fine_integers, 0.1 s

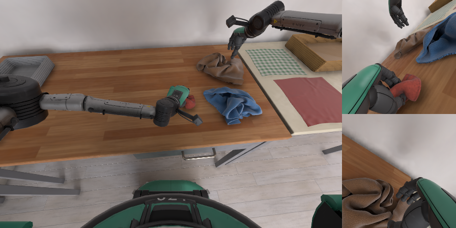R 729 -299 919, 8 -1 -100, 99 -8 9, 50, tips 15 15 125, 21 79 125, 4 79 125, -13 80 122, -28 82 110. L 494 -57 822, 37 -15 -92, -84 37 -40, 8, tips 17 -40 122, 20 -63 126, 4 -63 125, -13 -56 122, -27 -58 109. Base. Head 0 49. Camera 137 0 1266, 55 0 -84, 0 -100 0
72931,-29886,91935,22546,20898,839,4972,1483,1459,12461,2124,7933,12539,409,7929,12525,-1284,7983,12199,-2769,8151,10964,49419,-5683,82240,-15720,23935,-4878,804,1682,-3991,12225,2040,-6328,12558,413,-6262,12542,-1294,-5641,12178,-2749,-5773,10914,0,0,0,-7,8500

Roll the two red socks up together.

72978,-29898,91896,22550,20901,835,4991,1491,1435,12460,2121,7952,12540,412,7934,12521,-1281,8001,12201,-2763,8106,10951,49690,-5770,82378,-15996,24101,-4510,0,1784,-5501,11621,1994,-4853,12064,455,-5503,12248,-1284,-5551,12150,-2743,-5762,10915,15,7,-1,-27,8477
